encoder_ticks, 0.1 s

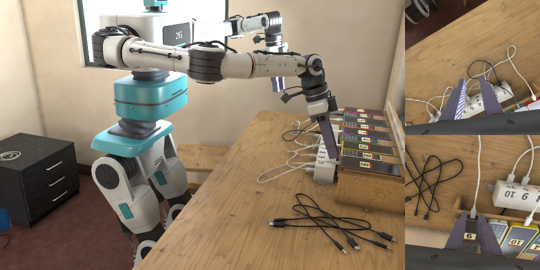R joints 87 11 -94 59 74 -71 51, 669 -76 134, 37 0 -93, -1 100 0, 24. L joints 87 68 -77 118 86 -93 30, 436 307 212, 18 0 -98, 33 94 6, 30. Torso joints 353. Base. Camera 663 -1071 557, -35 86 -37, 93 37 0
3043,2178,978,2716,2888,1246,2624,24,3041,2823,1171,3392,3026,993,2384,30,353,0,0,2048

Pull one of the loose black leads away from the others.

3059,2249,980,2824,2870,1199,2733,24,3041,2822,1171,3391,3026,992,2385,30,353,0,0,2048
